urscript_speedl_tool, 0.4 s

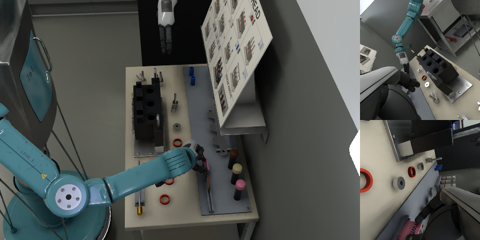R 89 1026 680, 57 82 5, -9 0 100, 14, tips 15 26 125, 15 65 126, 7 44 71. L -38 858 1073, 0 100 0, -9 0 100, 96, tips 15 12 123, 21 -106 124, 4 -106 125. Base. Camera 1075, 1 77 64, 100 -2 0

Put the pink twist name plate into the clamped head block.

speedl(in_tool([-0.029, 0.000, -0.042, 0.00, 0.00, 0.00]), a=5) # right
rq_move(255) # right
set_thumb([-0.001, -0.006, 0.002]) # right
set_index([-0.001, 0.005, 0.001]) # right
set_middle([0.000, 0.000, -0.007]) # right
speedl(in_tool([0.000, 0.000, 0.000, 0.00, 0.00, 0.00]), a=5) # left
rq_move(0) # left
set_thumb([0.000, 0.000, 0.000]) # left
set_index([0.000, 0.000, 0.000]) # left
set_middle([0.000, 0.000, 0.000]) # left
set_base([0.000, 0.000, 0.000])
